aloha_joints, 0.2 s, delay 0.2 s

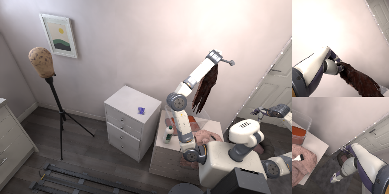R joints 117 64 -73 119 -90 99 -125, 450 -260 457, 0 0 -100, 100 0 0, 96, tips 15 -12 123, 21 106 124, 4 106 125, -13 107 122, -28 104 102. L joints 159 31 -110 66 112 -63 23, 551 161 803, 54 -16 -83, -79 24 -56, 0, tips 12 -37 125, 17 -52 126, 7 -45 63, -10 -43 56, -22 -42 51. Torso joints 573. Base. Camera -486 479 1257, 75 9 -65, 20 -97 9
[2.780, 0.543, -1.917, 1.153, 1.961, -1.096, 0.397, 0.00, 0.012, -0.037, 0.125, 0.017, -0.052, 0.126, 0.007, -0.045, 0.063, -0.010, -0.043, 0.056, -0.022, -0.042, 0.051, 2.035, 1.115, -1.274, 2.083, -1.574, 1.727, -2.185, 1.00, 0.015, -0.012, 0.123, 0.021, 0.106, 0.124, 0.004, 0.106, 0.125, -0.013, 0.107, 0.122, -0.028, 0.104, 0.102, 0.573, 0.000, 0.000, 0.000]

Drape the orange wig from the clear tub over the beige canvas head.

[2.852, 0.445, -1.785, 1.137, 1.718, -1.367, 0.661, 0.00, 0.019, -0.068, 0.111, 0.023, -0.022, 0.110, 0.007, -0.045, 0.063, -0.011, -0.042, 0.056, -0.021, -0.042, 0.051, 2.036, 1.113, -1.274, 2.081, -1.574, 1.728, -2.185, 1.00, 0.015, -0.012, 0.123, 0.021, 0.106, 0.124, 0.004, 0.106, 0.125, -0.013, 0.107, 0.122, -0.028, 0.104, 0.102, 0.572, 0.000, 0.000, 0.000]
